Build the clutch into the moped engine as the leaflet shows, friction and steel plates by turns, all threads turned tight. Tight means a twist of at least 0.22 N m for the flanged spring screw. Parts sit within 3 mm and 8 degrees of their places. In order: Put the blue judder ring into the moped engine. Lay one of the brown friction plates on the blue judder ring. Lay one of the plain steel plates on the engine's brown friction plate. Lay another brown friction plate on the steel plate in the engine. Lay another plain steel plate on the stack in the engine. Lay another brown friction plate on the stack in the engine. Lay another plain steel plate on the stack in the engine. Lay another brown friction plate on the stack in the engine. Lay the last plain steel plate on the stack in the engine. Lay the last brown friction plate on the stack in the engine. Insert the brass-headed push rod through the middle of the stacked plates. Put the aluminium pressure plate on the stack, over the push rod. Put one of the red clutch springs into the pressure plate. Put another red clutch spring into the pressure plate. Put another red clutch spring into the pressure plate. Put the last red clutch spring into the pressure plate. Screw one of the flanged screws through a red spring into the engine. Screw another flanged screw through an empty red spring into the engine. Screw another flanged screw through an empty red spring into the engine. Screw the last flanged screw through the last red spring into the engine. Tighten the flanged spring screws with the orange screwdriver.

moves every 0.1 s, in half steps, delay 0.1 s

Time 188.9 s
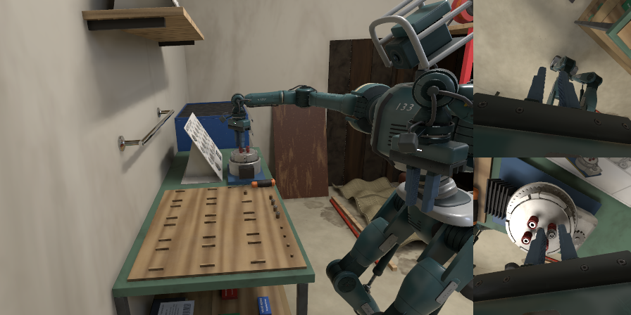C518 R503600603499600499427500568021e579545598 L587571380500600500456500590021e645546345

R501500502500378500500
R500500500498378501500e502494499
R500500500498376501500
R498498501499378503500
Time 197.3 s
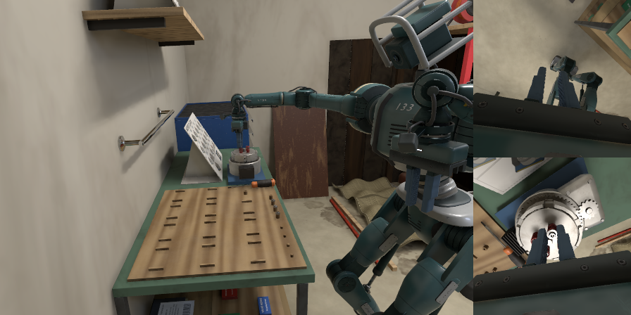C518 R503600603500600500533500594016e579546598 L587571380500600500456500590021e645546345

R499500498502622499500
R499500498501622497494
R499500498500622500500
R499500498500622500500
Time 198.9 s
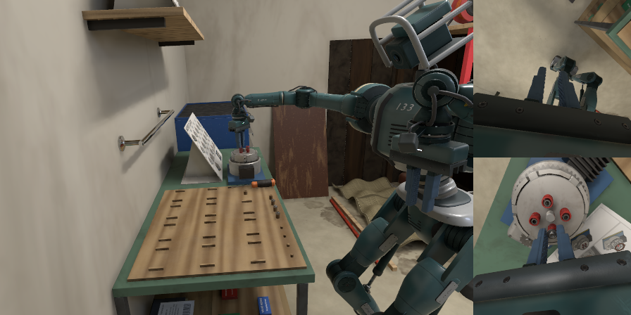C518 R504600602500600500430500428016e579545598 L587571380500600500456500590021e645546345

R496500500501622502500
R497500502503624501500
R497498502502624499500
R497498502502622499500
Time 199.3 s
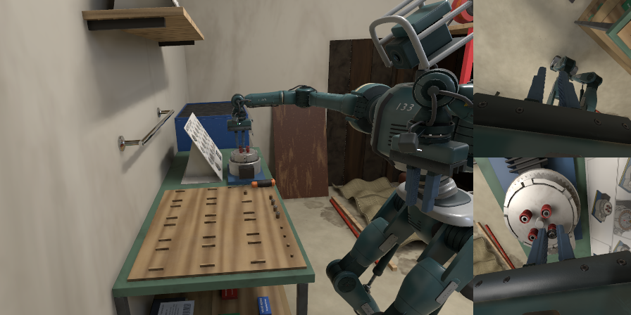C518 R503600602500600500400500510016e579545598 L587571380500600500456500590021e645546345

R498498501500622500500
R498498501500624500500
R498498501502614499500
R498498501502572499500
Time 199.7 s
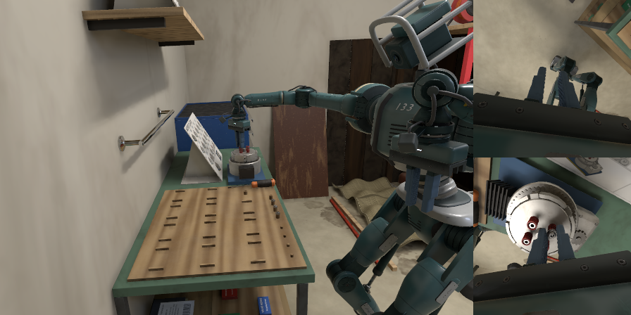C518 R503600603500600499446501584016e579545598 L587571380500600500456500590021e645546345

R498498501501528502500
hold
hold
R498500501500450500510e501490497
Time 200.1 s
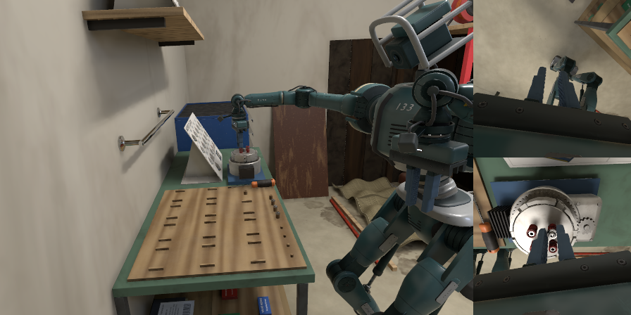C518 R503600603500600500476500597016e579545598 L587571380500600500456500590021e645546345

R498500501500400500505
R500500500498378501500
R502502499498376501500
R501502502501378502500
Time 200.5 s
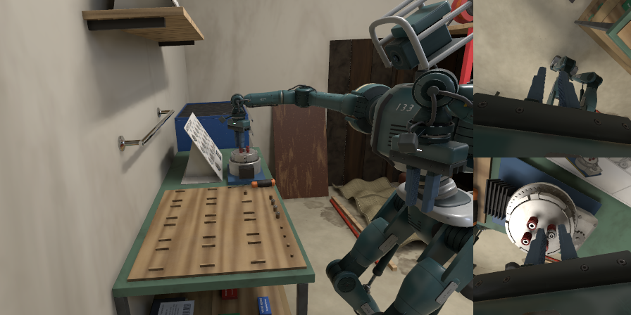C518 R503600603500600500427500568021e578544598 L587571380500600500456500590021e645547345

R500500500501378502500
R500500500500378500500
R500500500498378501500
R500500500498378501500
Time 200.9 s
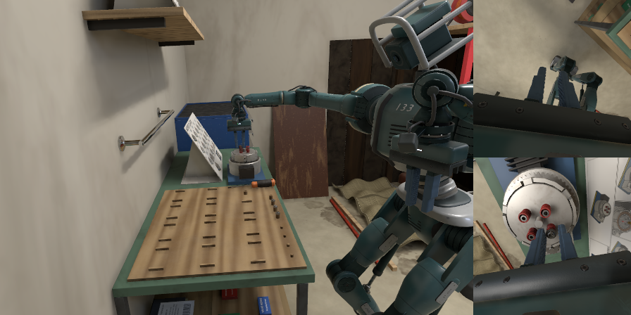C518 R503600603500600500403500474021e579545598 L587571380500600500456500590021e645547345

R501500502500378500500
R500500500500378500500e499496498
R500500500498378501500
R500500500498378501500
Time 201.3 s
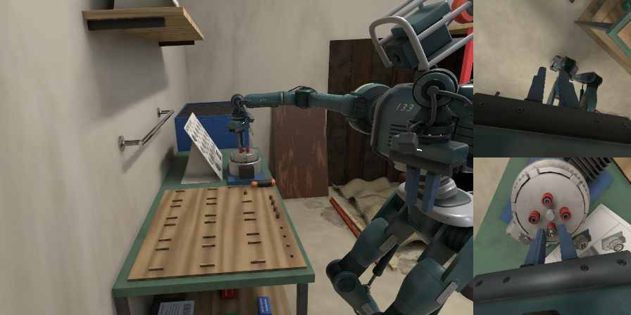C518 R503600603500600500450500413021e578545598 L587571380500600500456500590021e645547345

R500500500499378503500
R500500500499376503500
R500500500500378500500
R500500500500378500500e499496498
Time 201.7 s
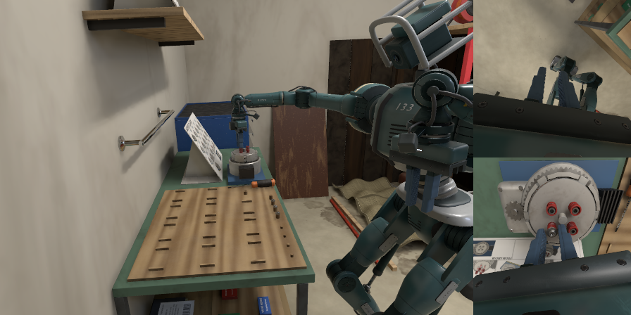C518 R503600603499600500537500407021e579546598 L587571380500600500456500590021e645546345

R499500498498378501500
R500500500498378501500
R501500502500378500500
R500500500500378500500
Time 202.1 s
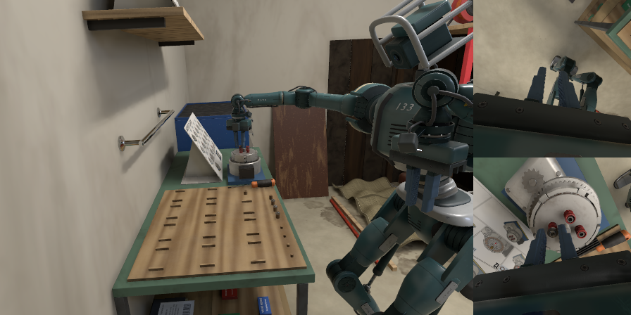C518 R503600603500600500596500471021e579546598 L587571380500600500456500590021e645546345

R500500500498376501500
R500500500498376501500
R500500500498378501500e502492499
R500500500500378500500
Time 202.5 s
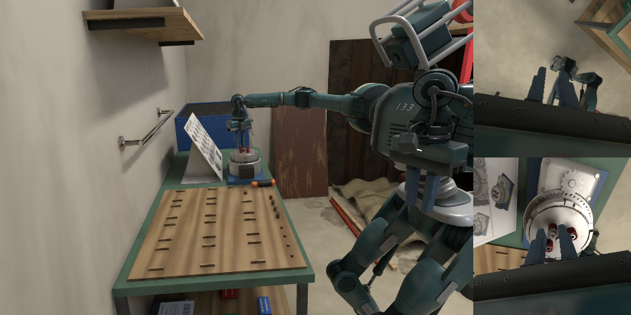C518 R503600603500600500582500557021e579546598 L587571380500600500456500590021e645546345

R498498501501386502500
R500500500500428500500
R500500500500482500490
R500500500500546500500
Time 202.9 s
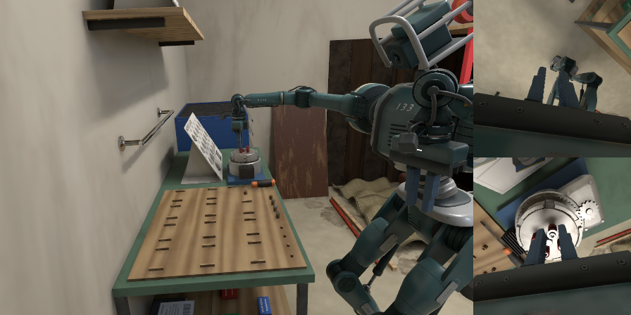C518 R503600603500600500520500598021e579545598 L587571380500600500456500590021e645546345

R500500500500594500500
R502500499500618500500
R501500497500622500500
R501500497499622498494
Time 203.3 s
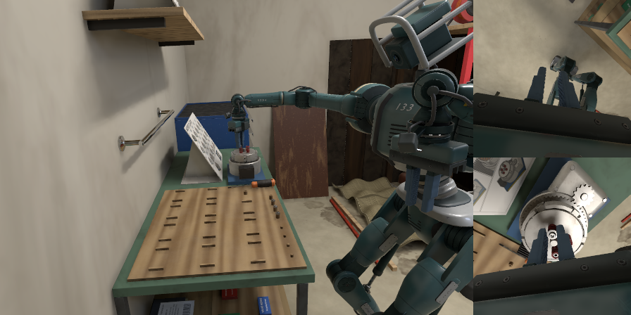C518 R503600603499600500569500572016e579546598 L587571380500600500456500590021e645546345

R499500498499622498500
R498500497500622500500
R498500497502622499500e496492498
R498500497500622500500
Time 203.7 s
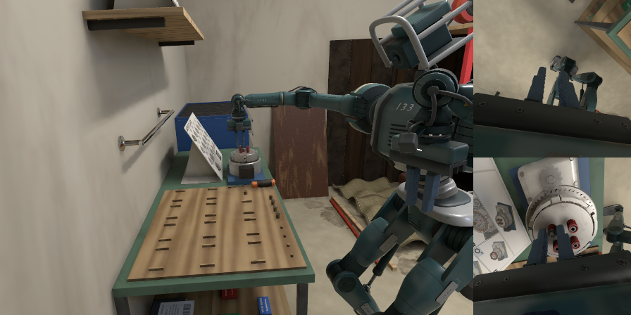C518 R504600603500600500598500479016e579546598 L587571380500600500456500590021e645546345

R496500498500622500500
R496500498501622502500
R494500499501622502500
R494500499501622502500
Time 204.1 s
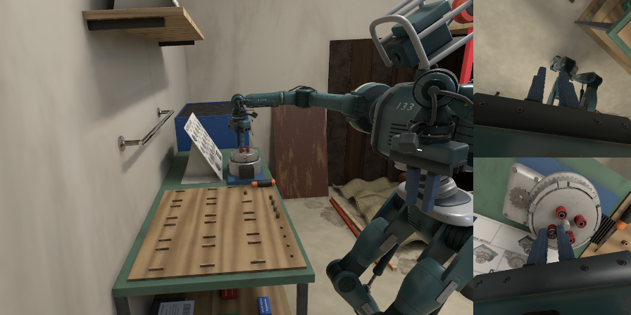C518 R504600603501600500555500416016e579545598 L587571380500600500456500590021e646546345

R494500499501624502500
R493500500501622502500e499492498
R493500500501622502500
R494500501503622501500
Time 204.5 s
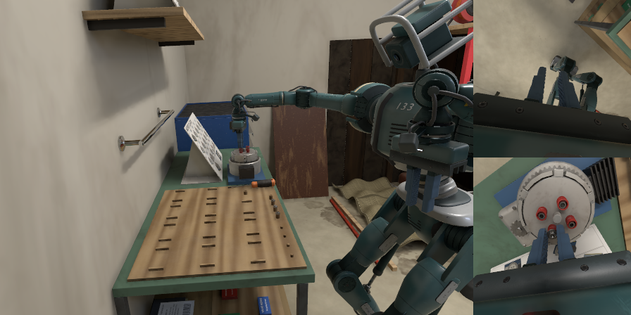C518 R504600603500600499468500405016e579545598 L587571380500600500456500590021e645546345

R494500501502622499500
R494500501503622501500
R497500502503624501500
R497500502501624502500
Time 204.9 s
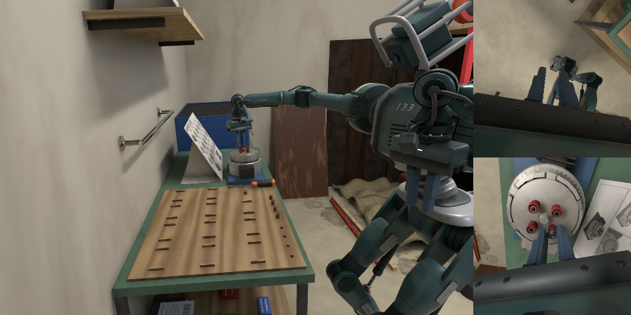C518 R504600602501600500406501466016e578545598 L587571380500600500456500590021e645546345

R497500502501622502500
R497500502502622499500
R497500502502622499500e498492497
R498500501502622499500
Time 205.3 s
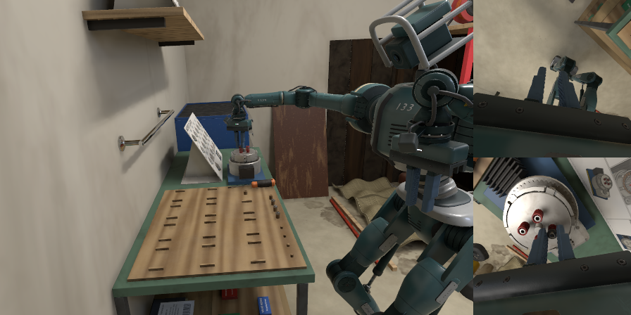C518 R503600602500600500421501562016e578545598 L587571380500600500456500590021e645546345

R498500501501606502510
R498500501500524500505
R501500502500436500500
R500502500498390501500
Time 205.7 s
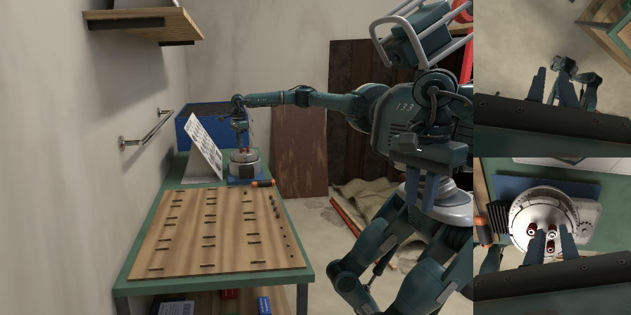C518 R503600603500600500460500592021e578545598 L587571380500600500456500590021e645546345

R500502500498382501500
R500500500500382500500
R500498500501388502500
R500500500499428503500
